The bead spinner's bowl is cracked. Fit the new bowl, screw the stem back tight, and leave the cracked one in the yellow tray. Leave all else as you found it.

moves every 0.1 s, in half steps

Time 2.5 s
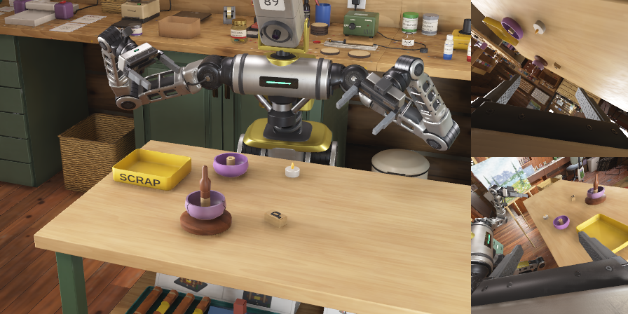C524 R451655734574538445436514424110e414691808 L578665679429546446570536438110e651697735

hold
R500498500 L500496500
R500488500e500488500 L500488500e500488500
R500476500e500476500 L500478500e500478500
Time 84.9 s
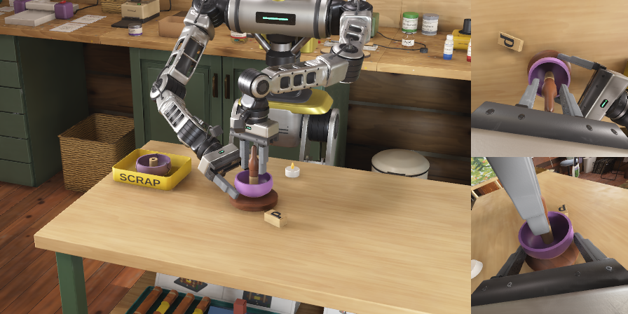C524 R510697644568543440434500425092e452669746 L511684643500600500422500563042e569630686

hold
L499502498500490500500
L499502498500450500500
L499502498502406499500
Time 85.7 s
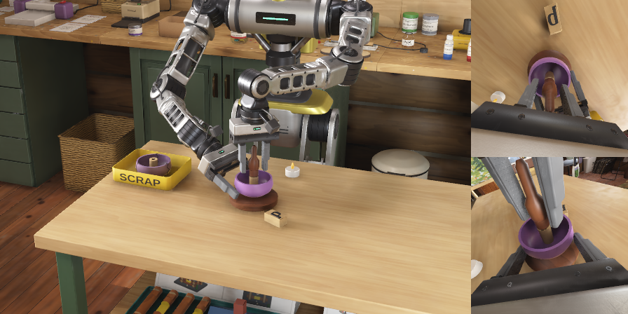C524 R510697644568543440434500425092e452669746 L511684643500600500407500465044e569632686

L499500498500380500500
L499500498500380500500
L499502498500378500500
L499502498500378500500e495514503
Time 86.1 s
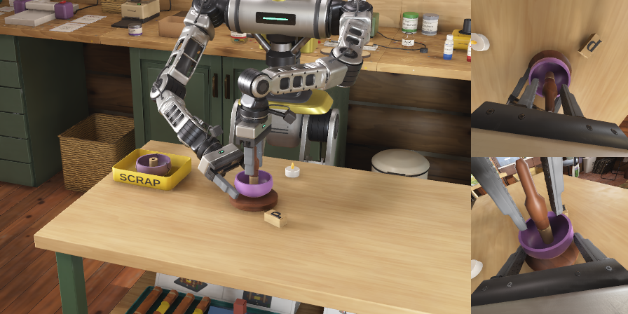C524 R510697644568543440434500425092e452669746 L511684643500600500470500405044e568633687

L499502498500380500500
L499502498500380500500
L500502500500380500500
L500502500500378500500
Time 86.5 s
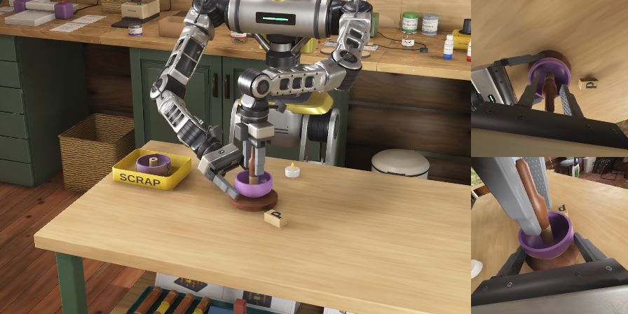C524 R510697644568543440434500425092e452669746 L511684643500600500546500411044e568635687

L499500498500378500500
L499500498500380500500
L499502498500380500500
L499502498500378500500e491514506
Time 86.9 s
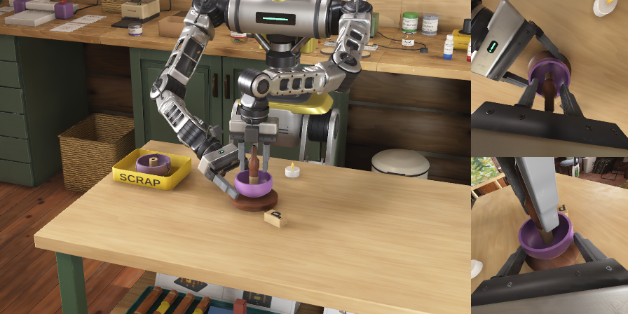C524 R510697644568543440434500425092e452669746 L511684643500600500600500492044e567636688

L499502498500378500500
L499502498500380500500
L500502500502380499500
L499502498500380500500
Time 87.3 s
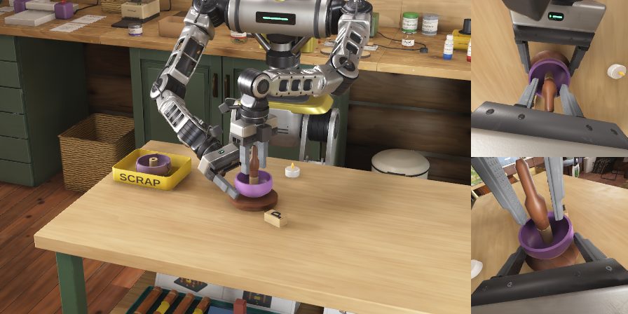C524 R510697644568543440434500425092e452669746 L511684643500600500568500573044e566639689

L499502498500380500500
L499500498500386500460
L501502498500428500460
L500502500500474500474
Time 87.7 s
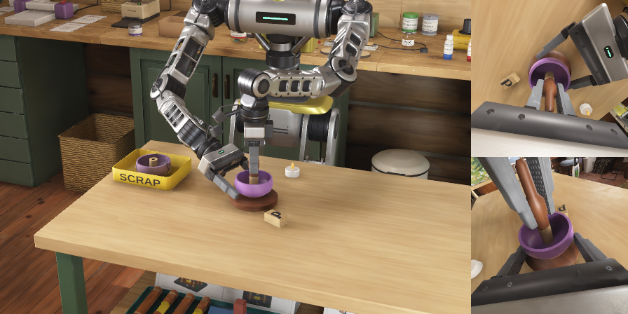C524 R510697644568543440434500425092e452669746 L511684643500600500500500600025e565640690

hold
hold
hold
L500502500500548500500
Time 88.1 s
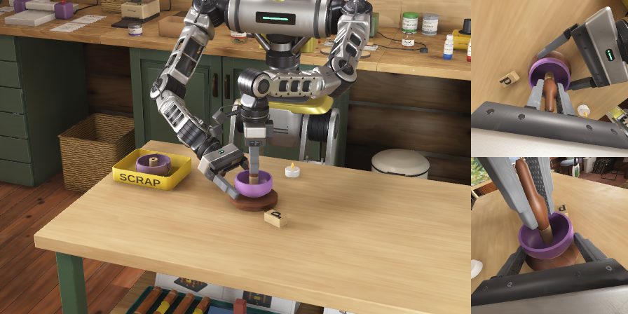C524 R510697644568543440434500425092e452669746 L511684643500600500498500600025e565640690

L500502500500596500500
L500502500500616500500
L500502500500618500500e503498497
L500502500500618500500
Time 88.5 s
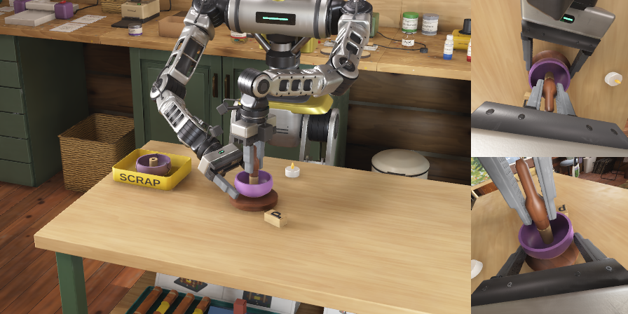C524 R510697644568543440434500425092e452669746 L511684643500600500567500574025e566639689

L499502498500616500500
L499502498500616500500
L499502498500618500500
L499502498500616500500
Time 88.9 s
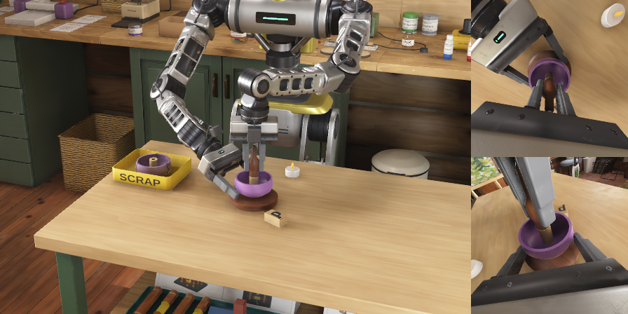C524 R510697644568543440434500425092e452669746 L511684643500600500599500486025e567637688

L499504498500614500500
L499504498500614500500
L499504498500616500500
L499504498500616500500
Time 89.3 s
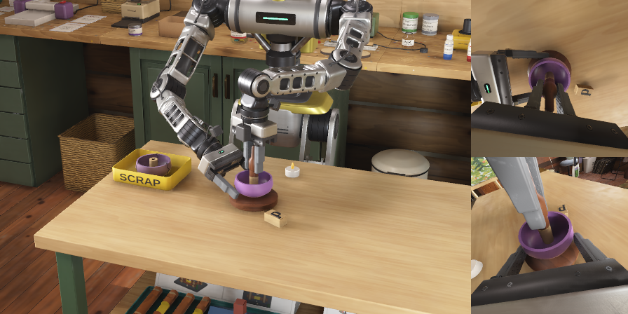C524 R510697644568543440434500425092e452669746 L511684643500600500555500416025e568634687

L499504498500614500500
L499504498500614500500
L500504500500616500500e499502498
L500504500500616500500
